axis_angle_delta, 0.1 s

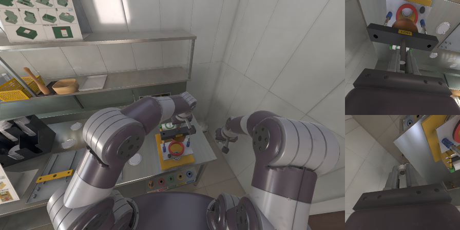R 405 -279 312, 29 -9 -95, 20 98 -3, 21. L 442 -30 412, 34 8 -94, -24 97 -1, 18. Base. Camera 23 2 886, 72 0 -69, 0 -100 0

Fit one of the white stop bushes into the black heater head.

right position: 0.2 -0.2 -0.1; rotation: 0.81 0.50 -0.30 0.1; gripper: 0.0
left position: 0.1 -0.3 0.2; rotation: 0.78 -0.60 -0.17 0.1; gripper: 0.0
